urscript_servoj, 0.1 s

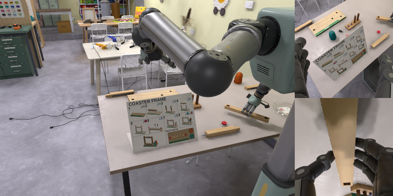R joints 37 55 -80 89 -35 -22 -22, 458 -292 804, 22 16 -96, -61 79 -1, 30, tips 0 -23 144, 23 25 146, 0 24 146, -23 24 146. L joints 95 135 -78 132 -58 35 150, 320 453 1295, 62 -46 -64, -66 -75 -10, 126, tips 0 76 145, 23 -74 147, 0 -74 147, -23 -74 147. Torso joints 926. Base. Camera -496 748 1594, 83 -26 -49, -29 -96 1
servoj([0.6457, 0.9534, -1.4036, 1.5535, -0.6090, -0.3857, -0.3897]) # right
rq_move(194) # right
set_thumb([0.000, -0.023, 0.144]) # right
set_index([0.023, 0.025, 0.146]) # right
set_middle([0.000, 0.024, 0.146]) # right
set_ring([-0.023, 0.024, 0.146]) # right
servoj([1.6605, 2.3487, -1.3670, 2.2953, -1.0191, 0.6184, 2.6128]) # left
rq_move(0) # left
set_thumb([0.000, 0.076, 0.145]) # left
set_index([0.023, -0.074, 0.147]) # left
set_middle([0.000, -0.074, 0.147]) # left
set_ring([-0.023, -0.074, 0.147]) # left
set_torso([0.926])
set_base([0.000, 0.000, 0.0000])

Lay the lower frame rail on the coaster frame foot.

servoj([0.6088, 1.0499, -1.3947, 1.7829, -0.5679, -0.5071, -0.3351]) # right
rq_move(224) # right
set_thumb([0.000, 0.000, 0.135]) # right
set_index([0.023, 0.012, 0.143]) # right
set_middle([0.000, 0.011, 0.142]) # right
set_ring([-0.023, 0.011, 0.142]) # right
servoj([1.6607, 2.3510, -1.3666, 2.2959, -1.0196, 0.6198, 2.6115]) # left
set_base([0.000, 0.000, 0.0001])
